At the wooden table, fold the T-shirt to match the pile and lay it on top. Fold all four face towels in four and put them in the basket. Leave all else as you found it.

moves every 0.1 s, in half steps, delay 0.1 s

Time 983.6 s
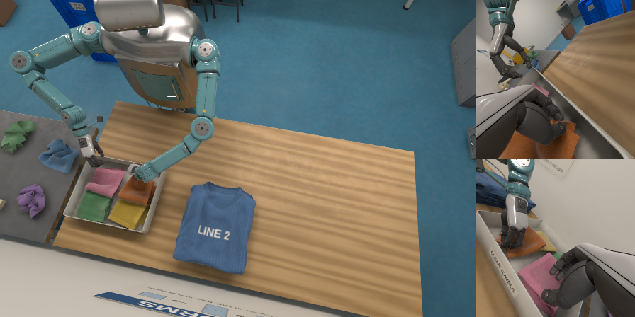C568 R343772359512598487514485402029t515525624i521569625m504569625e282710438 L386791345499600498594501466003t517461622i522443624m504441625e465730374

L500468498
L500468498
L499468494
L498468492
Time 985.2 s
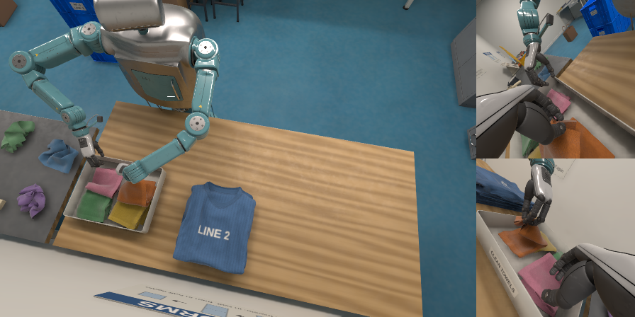C568 R343773359512598487514485402029t515525624i521569625m504569625e282710438 L384768337499600499594501466003t517461622i522443624m504441625e462717371

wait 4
L499494496
L498488492498498500500
L497480486496496501500
L497478482494496501500
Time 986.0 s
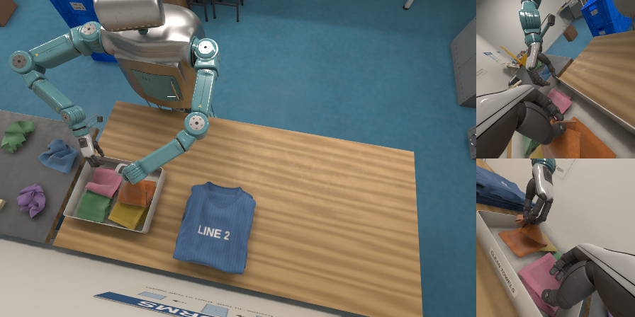C568 R343773359512598487514485402029t515525624i521569625m504569625e282710438 L384767336499600498594501467003t517461622i522443624m504441625e461717371

L496478480495496503500
L496478478495496503500
L495480476495496503500
L495484476492496502500
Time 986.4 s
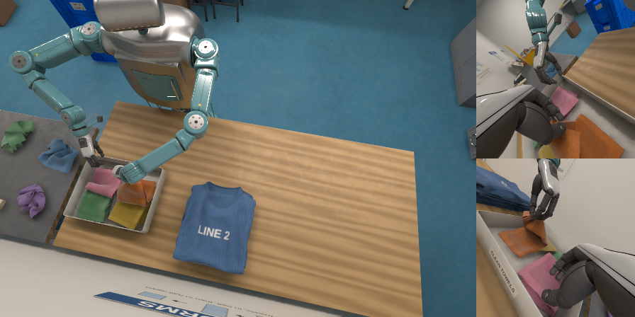C568 R343773359512598487514485402029t515525624i521569625m504569625e282710438 L383763332497600494595501470003t517461622i522443624m504441625e460714370

L495486476492494502500
L495486474490494502500
L495486473491496504500
L495488473491496504500
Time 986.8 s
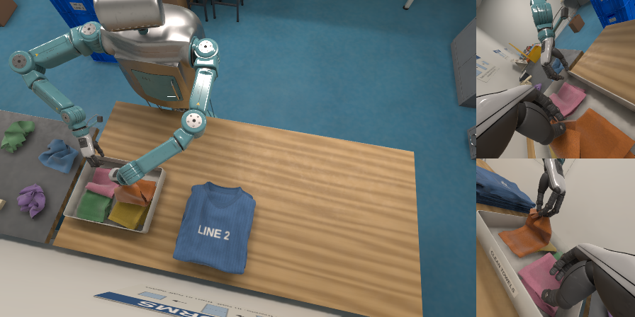C568 R343773359512598487514485402029t515525624i521569625m504569625e282710438 L382759327496599488596501473003t517461622i522443624m504441625e459712370

L495494473488494502500
L495496473488494502500
L495498473490496502500
L494500471490496502500
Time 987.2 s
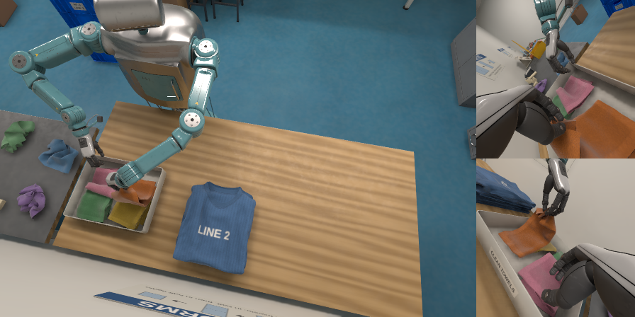C568 R343773359512598487514485402029t515525624i521569625m504569625e282710438 L381758321495598481597501477003t516461622i522443624m504441625e457711370

L494502471488496502500
L495502473488496502500
L495502474490496502500
L495502476492498502500
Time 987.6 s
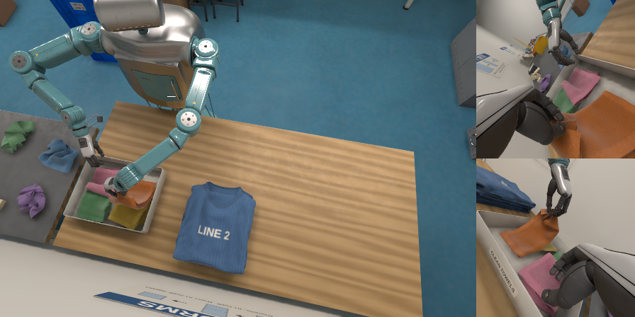C568 R343773359512598487514485402029t515525624i521569625m504569625e282710438 L380758314494596473598501479003t516461622i522443624m504441625e454711371

L497502482494498501500
L498502488496498501500
L497500495
L498500498498500500500
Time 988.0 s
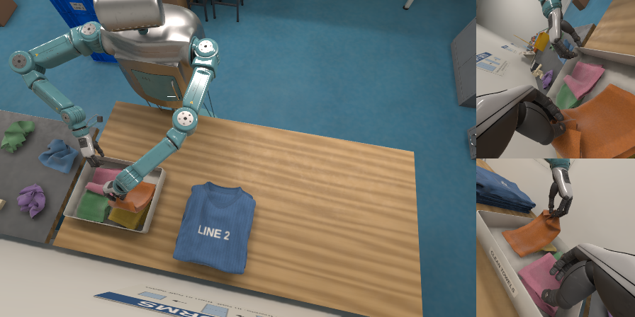C568 R343773359512598487514485402029t515525624i521569625m504569625e282710438 L379758310493595469598501481003t516461622i522443624m504441625e451711372

hold
hold
hold
hold
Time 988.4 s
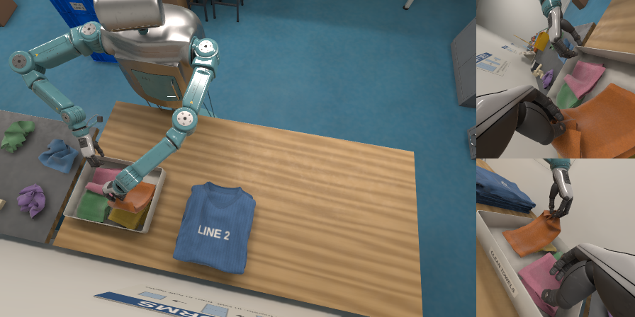C568 R343773359512598487514485402029t515525624i521569625m504569625e282710438 L379758310493595468598501481003t516461622i522443624m504441625e451711372

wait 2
L502506500502500500500
L502512502
L501520506502500502500
L504526509504500501500
L506528511
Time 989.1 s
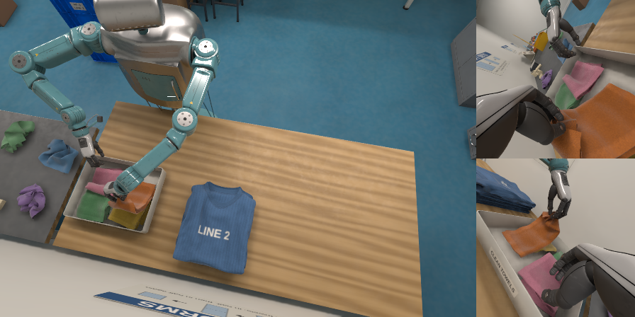C568 R343773359512598487514485402029t515525624i521569625m504569625e282710438 L379760311493595470598501481003t516461622i522443624m504441625e451712372

L504528511504500499500
L504526511504500499500
L505526513506500499500
L507524513506502499500e506506499
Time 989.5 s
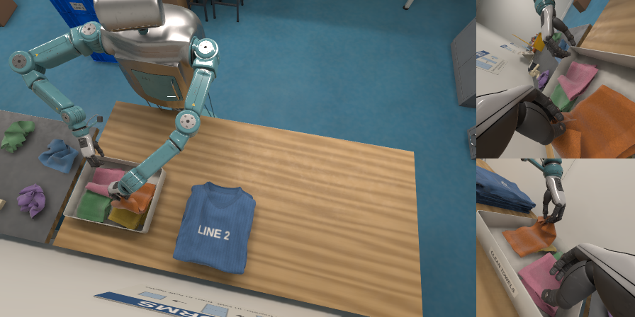C568 R343773359512598487514485402029t515525624i521569625m504569625e282710438 L380766313493596473598501481003t516461622i522443624m504441625e453716372

L505522515508504498500
L505522517510504498500
L506522519510504498500
L506522519508504498500
